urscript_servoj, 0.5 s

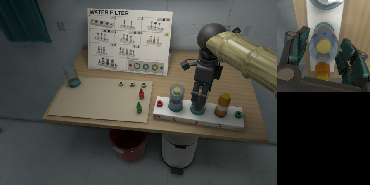R joints 119 52 62 101 -74 -83 -39, 749 -306 135, 0 -1 -100, 99 -11 0, 64. Torso joints 582. Base. Camera 159 -322 722, 63 29 -72, 36 -93 -6
servoj([2.0769, 0.9010, 1.0754, 1.7686, -1.2938, -1.4409, -0.6842])
rq_move(108)
set_torso([0.582])
set_base([0.000, 0.000, 0.0000])

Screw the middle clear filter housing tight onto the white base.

servoj([2.0271, 0.9182, 1.1455, 1.7689, -1.3217, -1.4798, -1.6945])
set_base([0.000, 0.000, 0.0002])
